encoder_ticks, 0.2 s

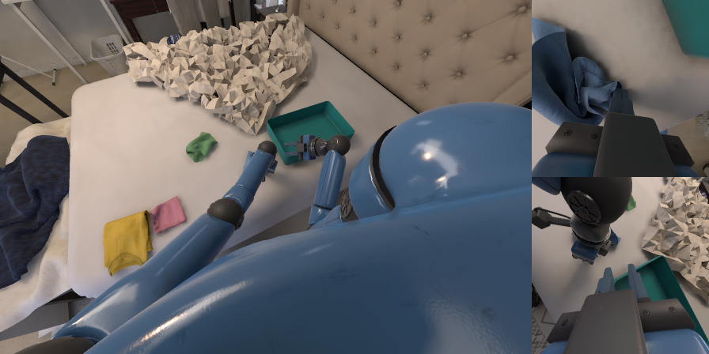R joints 41 -3 122 49 -96 -104, 465 -330 189, 67 42 -62, 74 -34 58, 28. L joints -49 44 38 -5 -76 1, 492 -233 24, 13 -3 -99, -75 -65 -8, 1. Torso joints 586. Base. Camera 88 -29 809, 42 -21 -88, -45 -89 0
2517,2019,3440,2609,952,866,28,1490,2543,2482,1995,1187,2056,1,586,0,0,2048

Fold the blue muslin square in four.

2517,2018,3441,2609,952,866,28,1488,2515,2548,1990,1165,2051,0,586,0,0,2048
